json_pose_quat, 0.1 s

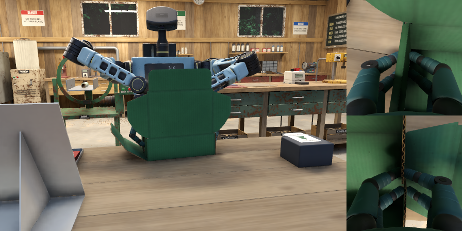R 486 -131 37, 23 2 -97, 9 -100 0, 0, tips 18 -9 130, 19 5 123, -19 9 124, -19 -7 125. L 507 118 34, 66 20 -72, 19 -98 -10, 7, tips 18 15 130, 19 -8 130, -19 -9 132, -19 15 129. Base. Camera 1435 -177 334, -97 16 -20, 17 99 -1
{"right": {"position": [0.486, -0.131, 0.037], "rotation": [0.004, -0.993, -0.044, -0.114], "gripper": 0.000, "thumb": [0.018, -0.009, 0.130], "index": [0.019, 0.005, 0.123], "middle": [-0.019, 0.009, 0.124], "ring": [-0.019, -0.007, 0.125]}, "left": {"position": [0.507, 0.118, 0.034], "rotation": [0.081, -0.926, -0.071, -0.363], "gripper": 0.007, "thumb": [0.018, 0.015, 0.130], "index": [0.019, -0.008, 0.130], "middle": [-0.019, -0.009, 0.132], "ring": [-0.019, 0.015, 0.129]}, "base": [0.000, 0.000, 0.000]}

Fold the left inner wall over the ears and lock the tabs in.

{"right": {"position": [0.485, -0.132, 0.035], "rotation": [0.003, -0.992, -0.044, -0.114], "thumb": [0.018, -0.006, 0.129], "index": [0.019, 0.002, 0.121], "middle": [-0.019, 0.007, 0.123], "ring": [-0.019, -0.005, 0.124]}, "left": {"position": [0.507, 0.116, 0.044], "rotation": [0.057, -0.923, -0.058, -0.377], "gripper": 0.000, "thumb": [0.018, 0.012, 0.129], "index": [0.019, -0.001, 0.127], "middle": [-0.019, 0.004, 0.126], "ring": [-0.019, 0.014, 0.128]}}
